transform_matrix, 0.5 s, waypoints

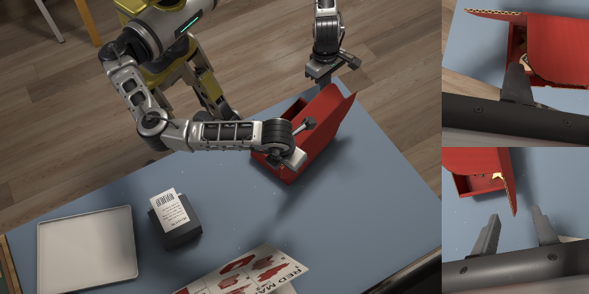R 578 -153 240, 4 26 -97, 100 -3 3, 44. L 519 122 206, 21 -4 -98, -18 -98 0, 0. Base. Camera 792 -608 1235, -33 34 -88, 76 65 -4
right matrix: 0.019 0.999 0.037 0.578 0.965 -0.028 0.259 -0.153 0.260 0.031 -0.965 0.240; gripper: 0.044
left matrix: 0.961 -0.179 0.210 0.519 -0.174 -0.984 -0.040 0.122 0.214 0.002 -0.977 0.206; gripper: 0.000
base: 0.000 0.000 0.000

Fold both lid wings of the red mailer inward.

right matrix: 0.019 0.999 0.037 0.578 0.965 -0.028 0.259 -0.153 0.260 0.030 -0.965 0.240
left matrix: 0.695 -0.698 0.174 0.524 -0.678 -0.716 -0.165 0.166 0.240 -0.004 -0.971 0.228
